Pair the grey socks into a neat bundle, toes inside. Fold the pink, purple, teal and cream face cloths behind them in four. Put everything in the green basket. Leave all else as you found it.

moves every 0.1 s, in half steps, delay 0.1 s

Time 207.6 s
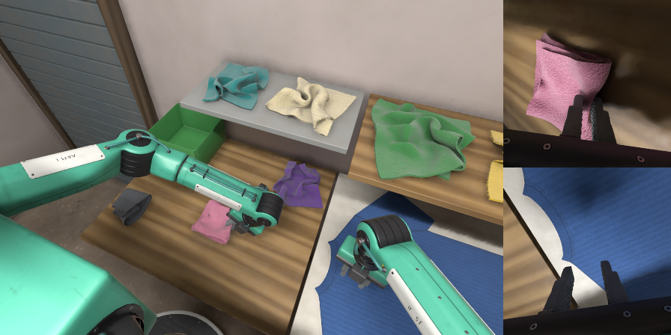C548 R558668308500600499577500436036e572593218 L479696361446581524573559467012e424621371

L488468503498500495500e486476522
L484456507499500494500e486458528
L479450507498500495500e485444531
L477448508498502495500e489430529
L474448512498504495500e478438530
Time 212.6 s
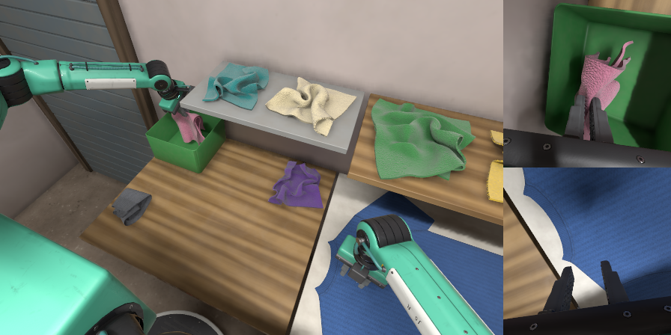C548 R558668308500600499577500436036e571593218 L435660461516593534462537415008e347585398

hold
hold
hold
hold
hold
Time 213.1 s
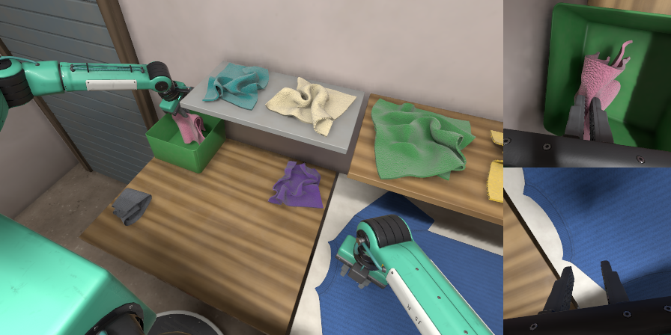C548 R558668308500600499577500436036e571593218 L435661461516593534462538416008e347586398

hold
hold
hold
hold
hold
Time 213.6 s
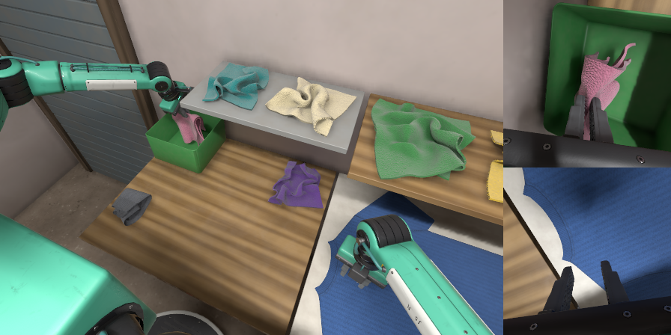C548 R558668308500600499577500436036e571593218 L435661461516593534462538416008e347586398

hold
hold
L500498504
L501498513504500498500
L504500524505500498500
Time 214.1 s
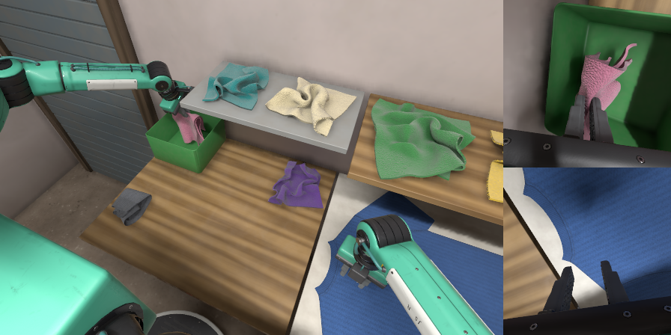C548 R558668308500600499577500436036e571593218 L435661462516593534462538416008e347586399

L508500532507500497500
L509502533509500496500
L507504530511502495500
L504506523513500494500
L499508513513500494500
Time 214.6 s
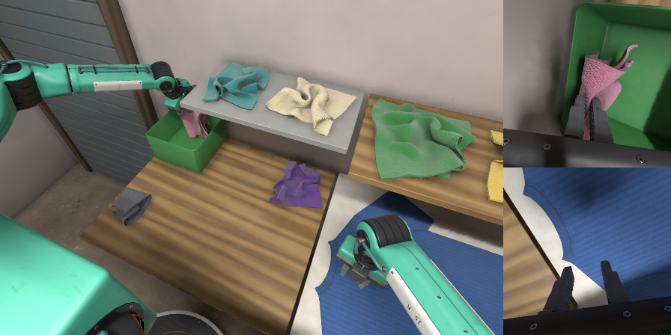C548 R558668308500600499577500436036e571593218 L438662471519589541463546419008e351589399

L496516500e500506500
L493522490
L492522482500500500500
L490520478498500501500
L487514475495500502500
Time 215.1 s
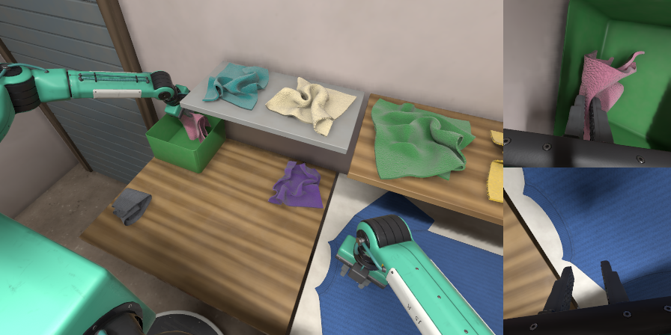C548 R558668308500600499577500436036e571592218 L437667469521587545464549421008e349590399

L485512472493500503500
L483510468491500504500
L482508466489500505500
L484506465491500504500
L483508468491500504500
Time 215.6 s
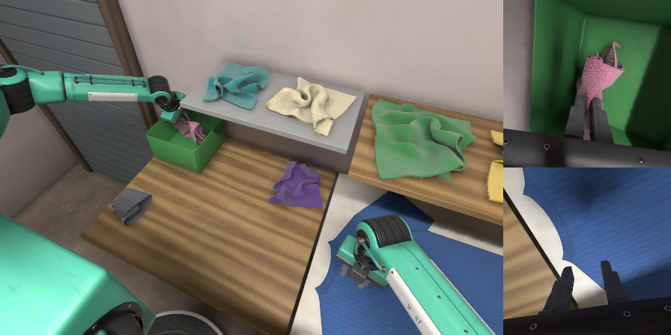C548 R558668308500600499577500436036e571592218 L433671461517591538462541417008e346591398

L484512470487500506500e503498501
L484514470485500507500e508500503
Re502502504 L486516469484500507500e507504501
L487518471482500508500
L488520473483500506500
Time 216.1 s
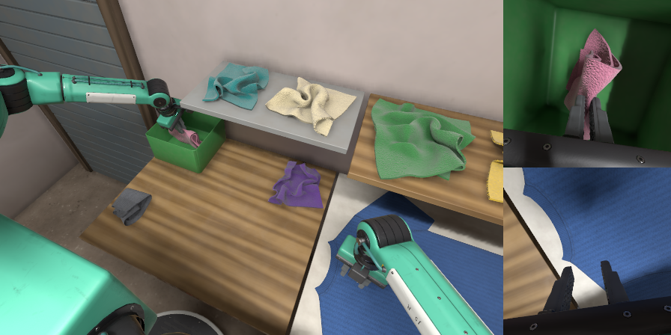C548 R558667308500600499577500436036e571593218 L430675453512596526461528413008e344591398

L487526475482500508500
L488524479480500509500
L492524482480502509500
L492524486480500509500
L492524488482500508500
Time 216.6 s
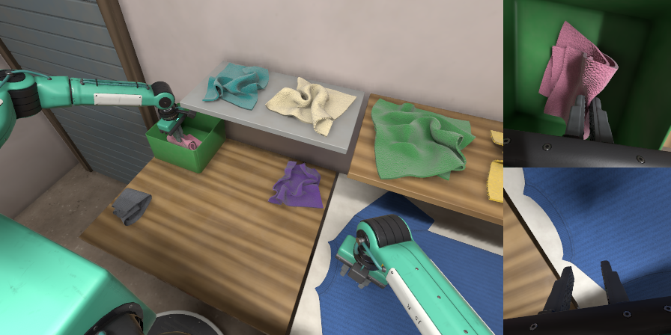C548 R558668308500600499577500436036e571593218 L427682447504600508459509409008e348594398

L496516491487500506500
L496508495493500503500
hold
hold
L499498498
hold
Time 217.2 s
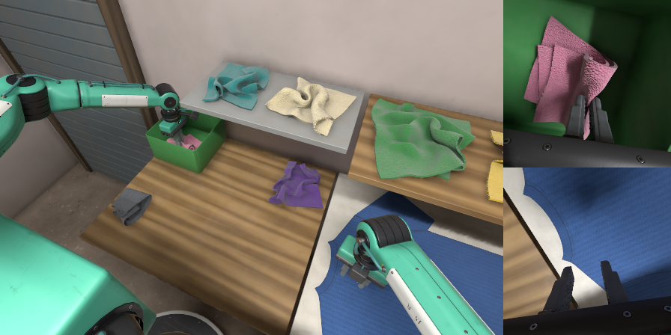C548 R558668308500600499577500436036e571593218 L426685446500600500459500409007e353598399

L499500498500500500540
L497500499500500500540
L497498499500500500531
hold
hold
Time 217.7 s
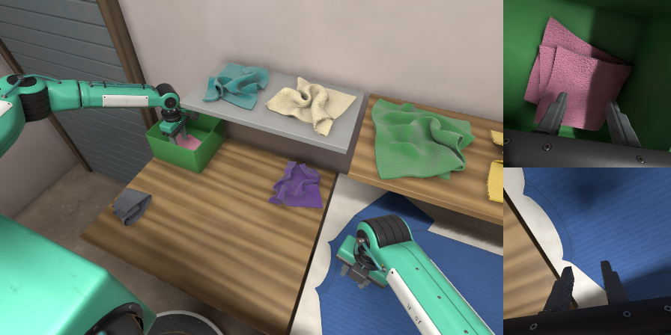C548 R558668308500600499577500436036e571593218 L427685446500600500459500409050e353598399

hold
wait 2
L497494497
L495486494
L494474492e494486501
L493466490e488476499
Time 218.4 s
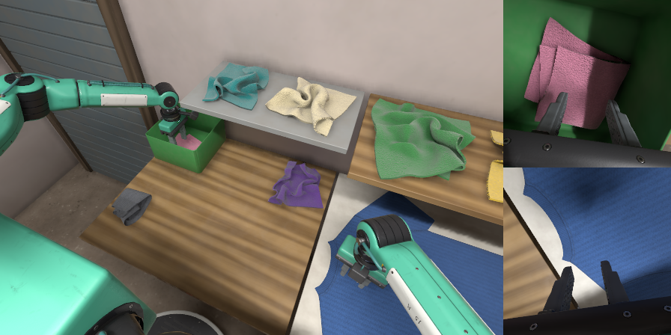C548 R558668308500600499577500436036e571593218 L426684445500600500459500409050e352597399

L493456490
L494450492499500498500
L499448492
L502448495
L505450496
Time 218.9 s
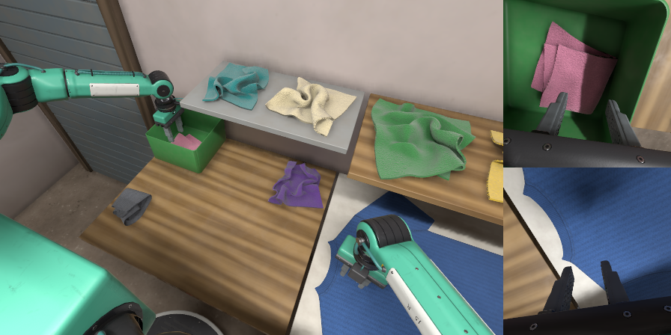C548 R558668308500600499577500436036e571592218 L426671443501600500459500409050e348590399

L509448496e509472500
L513448494
L515448493
L513456494
L514462496
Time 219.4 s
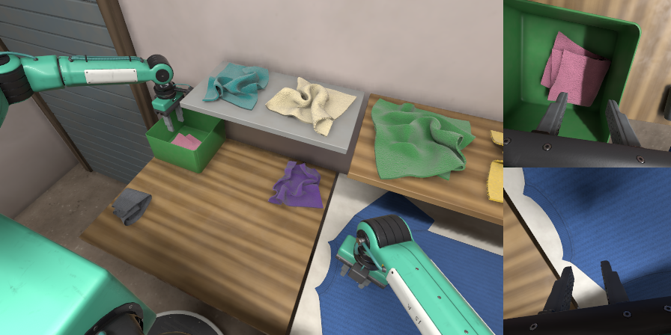C548 R558668308500600499577500436036e571593218 L429657442501600500459500409050e348583399

L510472498
L505482498
L501492497
hold
hold
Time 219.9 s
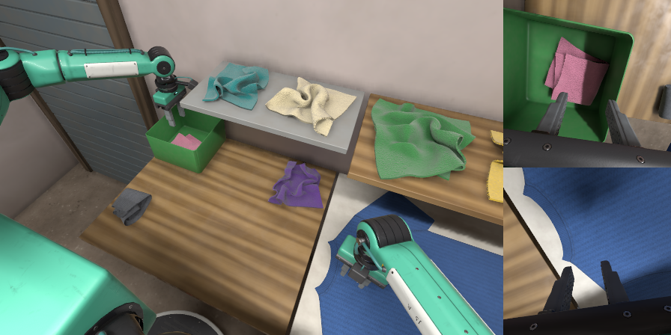C548 R558668308500600499577500436036e571593218 L432652442501600500459500409050e350581399

L496502502
L494506507501500502497
L490512516503500503500
L487518524504500505497
L485524531502500505500
L483528536503500507497
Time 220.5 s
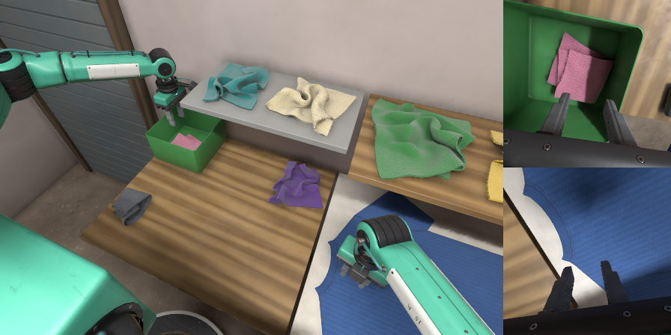C548 R558668308500600499577500436036e571593218 L430655446498600501459500409045e351582399

L482528537503500507500
L483528536503500507497e529514502
L482528537505500506500e529512502
L483528536505500506500
L484524532504500505500
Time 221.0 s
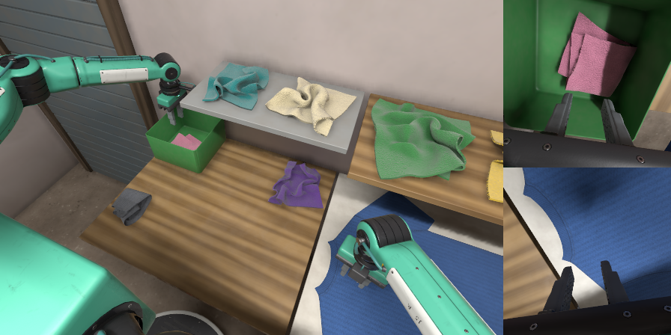C548 R558668308500600499577500436036e571592218 L426663456491600504459500409039e358586400

L487520525504500505500
L489514518502500504500
L492508510501500502497
hold
hold
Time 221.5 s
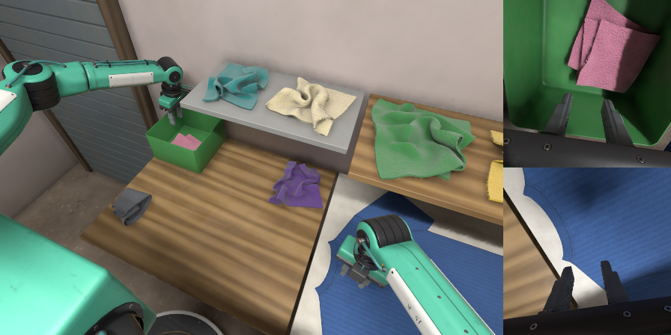C548 R558668308500600499577500436036e571592218 L423669463487599506459500409035e362590400

hold
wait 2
L497500499
L496504502
L495508502499500498500
L495508502
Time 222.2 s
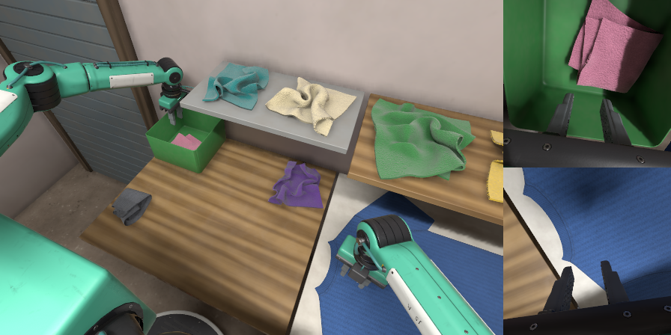C548 R558668308500600499577500436036e571593218 L423670463487599506459500409036e362590400

L493508503
L494508501499500498500
L494508501
L495508502499500498500
L495510502
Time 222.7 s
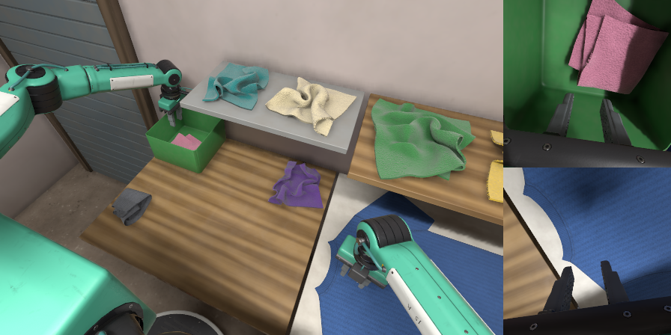C548 R558668308500600499577500436036e571593218 L422672464489599505459500409036e362592400

L494510501499500498500
L494508501
L495506502501500497500
L495508502
L494508501499500498500
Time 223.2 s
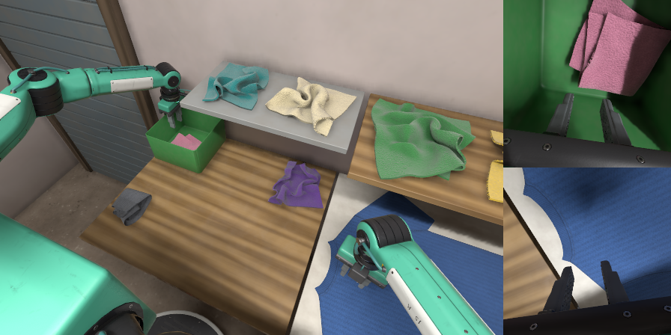C548 R558668308500600499577500436036e571593218 L421675465490599505459500409036e362594399

L494508501498500496500
L495510502
L495510502499500498500
L496508502
L494508501499500498500
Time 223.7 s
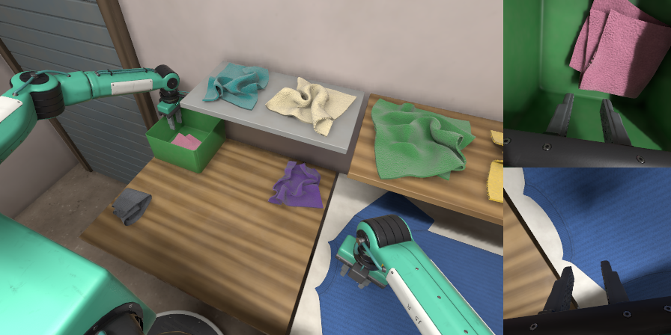C548 R558668308500600499577500436036e571593218 L420678466492600504459500409036e362596399

L494508501
L494508501499500498500
L496510502
L496510502499500498500
L496508502498500496500
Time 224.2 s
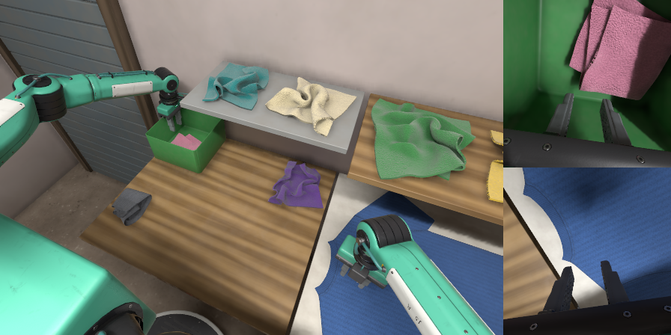C548 R558668308500600499577500436036e571593218 L419681467493600503459500409036e362598399

L496508500
L496508500
L497510499501500497500e509506500
L497510499e509504500
L496508500499500498500
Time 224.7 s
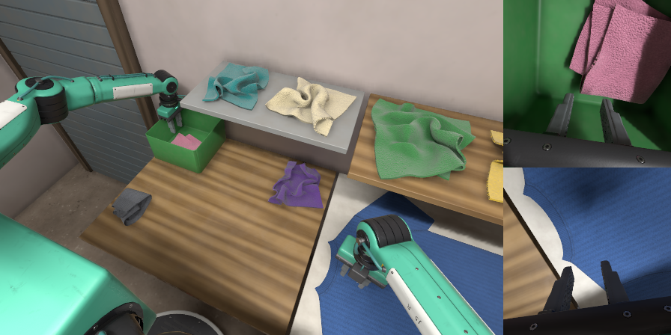C548 R558668308500600499577500436036e571593218 L419684467496600502458500409036e363600399

L497510499499500498500
L497510499499500498500
L497508499
L497508499
L497510499
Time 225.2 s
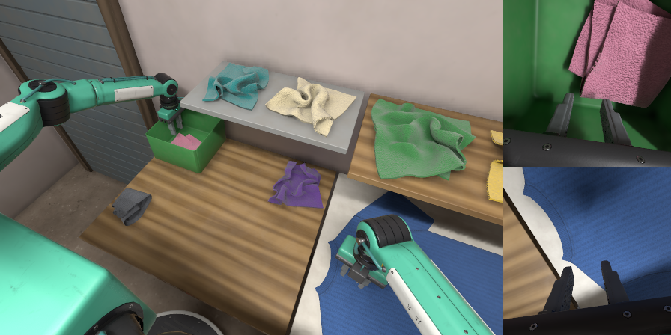C548 R558668308500600499577500436036e571593218 L419687467497600501458500409036e363602399

L497510499
L497510499
L497510499
L497510497
L498508496
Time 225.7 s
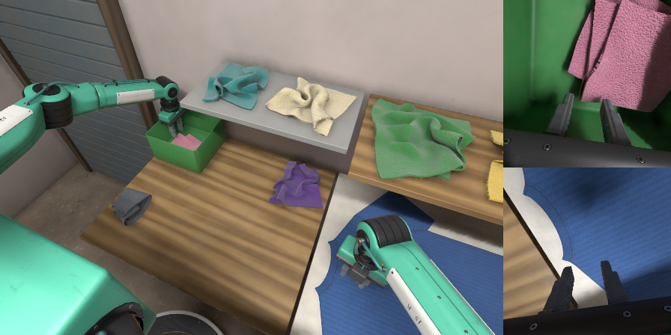C548 R558668308500600499577500436036e571593218 L419690467497600501459500409036e364604398

L499508498
L498508501
L497510499
L497510499
L497510499
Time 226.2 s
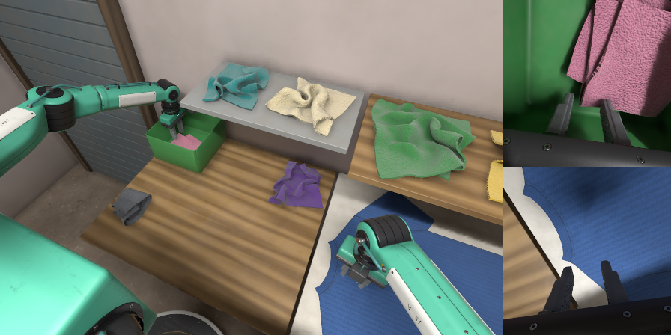C548 R558668308500600499577500436036e571593218 L419693467497600501458500409036e366606398

L497510497
L497510497
L497506499
L499502498
hold
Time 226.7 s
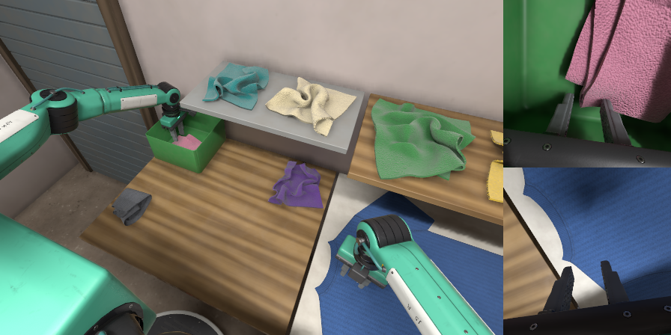C548 R558668308500600499577500436036e571593218 L419696468497600501458500409036e367608398

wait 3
L497500499
L497502499
L497504497
hold
L497502499
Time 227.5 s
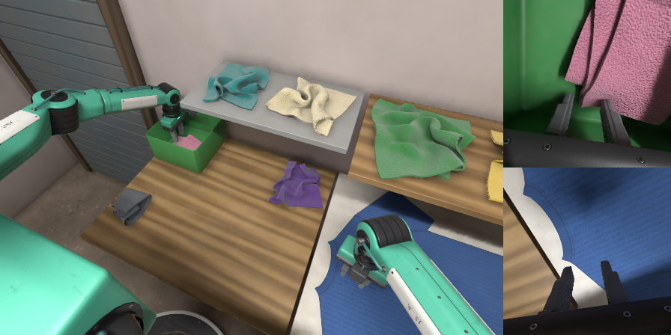C548 R558668308500600499577500436036e571593218 L419697467497600501458500409036e367608397

hold
hold
L497502497
hold
hold
hold
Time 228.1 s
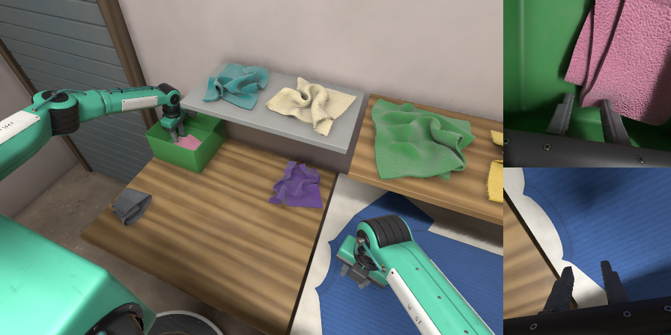C548 R558668308500600499577500436036e571593218 L419697468497600501458500409035e367609397

L497502499
hold
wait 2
L497502499500500500492
hold
hold
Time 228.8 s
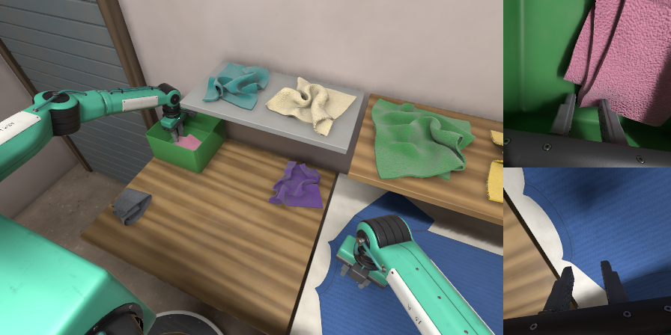C548 R558668308500600499577500436036e571593218 L419698468497600501458499409028e368609397

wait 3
L497502499
hold
L497502499502500499497
L497502499502500499490
hold
L499502498500500500509
hold
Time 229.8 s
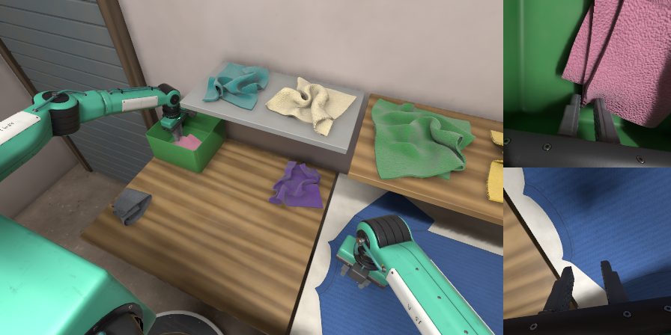C548 R558668308500600499577500436036e571593218 L419698468497600501458500409018e368609397

L497502497
L497502497500500500494
hold
L497502499502500499497
hold
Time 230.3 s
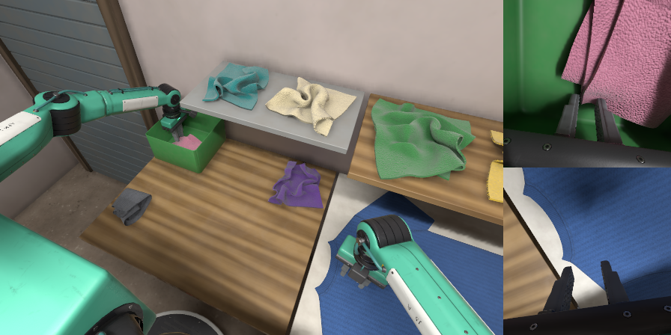C548 R558668308500600499577500436036e571593218 L419698468496600501458499409021e368609397

hold
hold
L497502499500500500495
hold
hold
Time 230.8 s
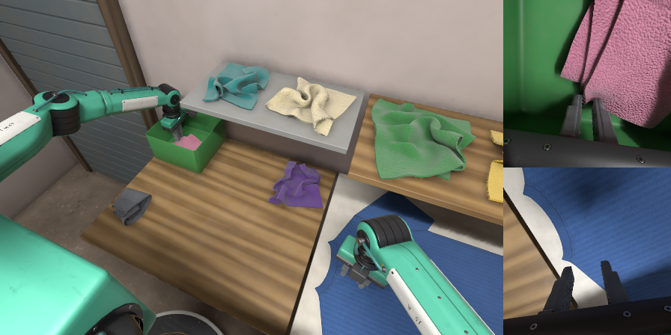C548 R558668308500600499577500436036e571593218 L419698468497600501458500409014e368609397

hold
L499502498500500500493
L499502498500500500493
hold
L497502497
hold
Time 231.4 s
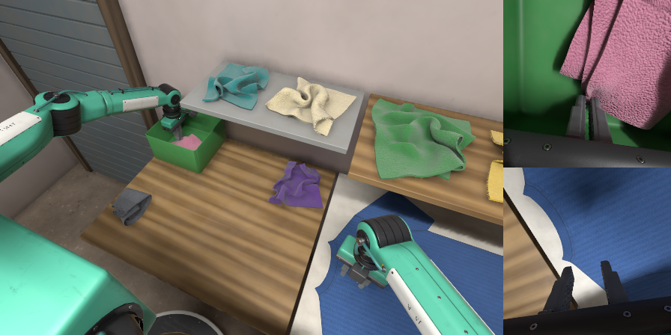C548 R558668308500600499577500436036e571593218 L419698468496600501458499409006e368609397

L497502499502500499495
hold
hold
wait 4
L497498497
L496496495
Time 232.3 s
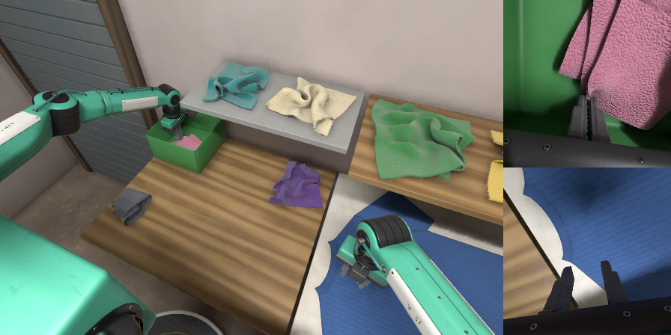C548 R558668308500600499577500436036e571593218 L419698467497600502458500409003e368609397

L495490494501500497500
L496482491503498497500
L496476491505498496500
L497474493506500495500
L495474494504500494500
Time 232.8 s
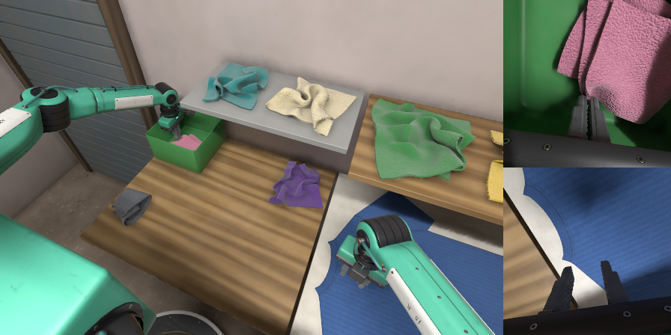C548 R558668308500600499577500436036e571593218 L418694466499600505459504409003e362606398

L498478495504500494500
L500480496505500496500
L501482497505500496500
L504486498505500496500
L505490498
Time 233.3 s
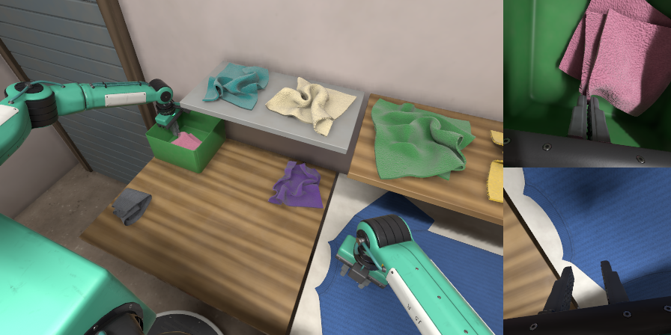C548 R558668308500600499577500436036e571593218 L419689465503600509459509409003e354603398

L513490499
L519490498
L522492499
L522496499
L520500500
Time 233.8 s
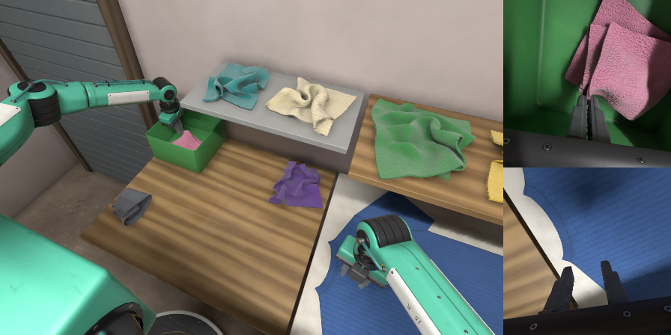C548 R558668308500600499577500436036e571593218 L424687465504599509459510409003e357602398

L515504500
L513508501
L509508500
L506506499
L502504499
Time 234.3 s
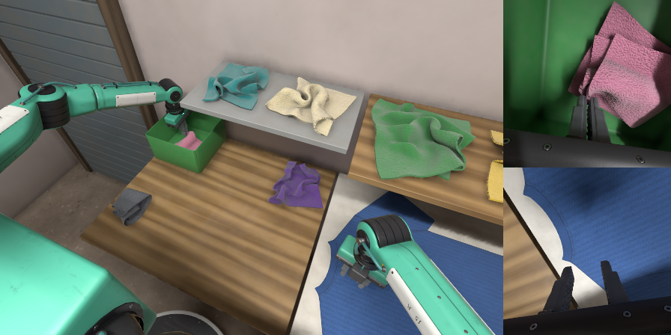C548 R558668308500600499577500436036e571593218 L428689466504599509459510409003e362604398

hold
L497498499
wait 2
L497500499
L497502499e508500499
L499508498e513502499
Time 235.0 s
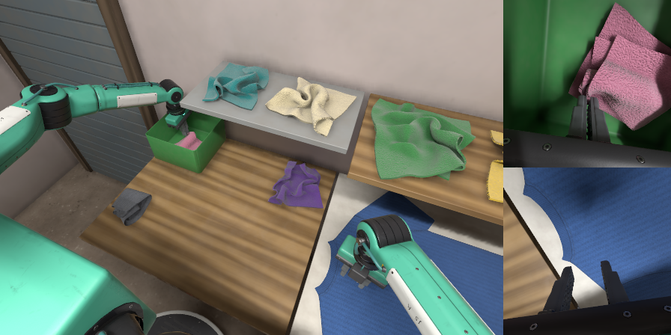C548 R558668308500600499577500436036e571593218 L428690466504599509459510409003e363604398

L500510500
L498514501
L498512501501500497500
L497508499
L497504497
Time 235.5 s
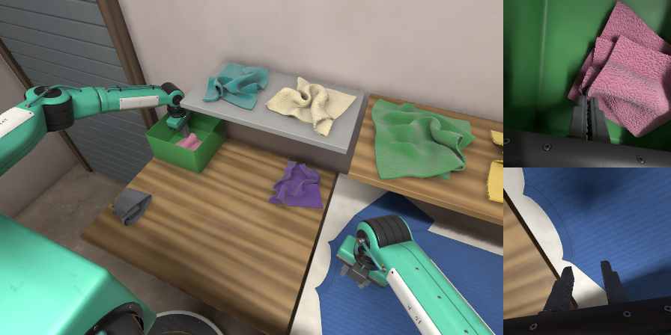C548 R558668308500600499577500436036e571593218 L428693466505599510459511409003e364606398

L497502499
hold
hold
hold
L498498496500500500515
hold
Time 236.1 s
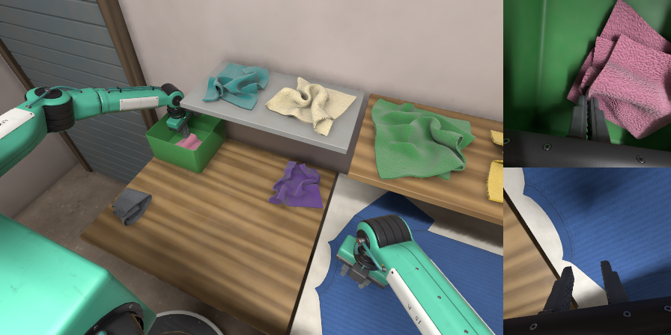C548 R558668308500600499577500436036e571593218 L428694466505599510459511409003e364606398

L497498499
hold
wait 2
L497494499
L497490499
L497484497498500501500
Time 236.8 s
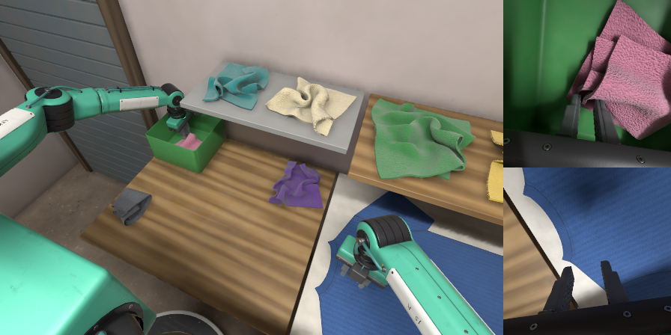C548 R558668308500600499577500436036e571593218 L428694466505599509459511409018e364606398

L496480495
L498476496498502501500
L498476496496502502500
L496480495496500502500
L495484494496500502500
